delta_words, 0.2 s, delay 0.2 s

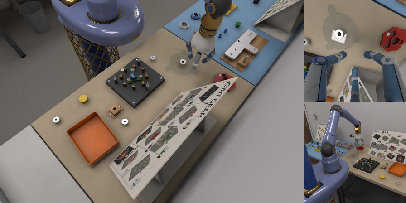R 201 558 494, 1 100 2, 62 1 -79, 50, tips 0 -33 146, 28 16 146, -29 16 147. Base. Camera 1517, 3 88 47, 100 -3 0

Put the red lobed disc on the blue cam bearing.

R right 101 down 21 near 21 tipnear 1 ccw 13 open 1t500499500i500501500m500500500 B500500500
